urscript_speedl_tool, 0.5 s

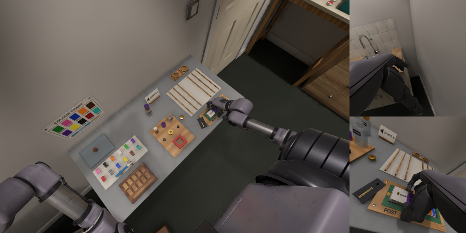R 231 860 368, -9 99 -8, -57 1 82, 18, tips 15 24 108, 23 68 110, 5 45 63, -12 43 56, -28 40 51. L -526 552 -87, -38 91 18, 61 10 79, 96, tips 15 12 123, 26 -105 124, 5 -106 125, -16 -106 122, -40 -102 103. Base. Camera 887, 0 93 36, 100 0 0

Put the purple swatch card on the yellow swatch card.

speedl(in_tool([0.003, 0.001, 0.006, 0.00, 0.00, 0.00]), a=5) # right
rq_move(247) # right
set_thumb([0.000, 0.000, 0.000]) # right
set_index([0.000, 0.000, 0.000]) # right
set_middle([0.000, 0.000, 0.000]) # right
set_ring([0.000, 0.000, 0.000]) # right
set_little([0.000, 0.000, 0.000]) # right
speedl(in_tool([0.000, 0.000, 0.000, 0.00, 0.00, 0.00]), a=5) # left
rq_move(0) # left
set_thumb([0.000, 0.000, 0.000]) # left
set_index([0.000, 0.000, 0.000]) # left
set_middle([0.000, 0.000, 0.000]) # left
set_ring([0.000, 0.000, 0.000]) # left
set_little([0.000, 0.000, 0.000]) # left
set_base([0.000, 0.000, 0.000])
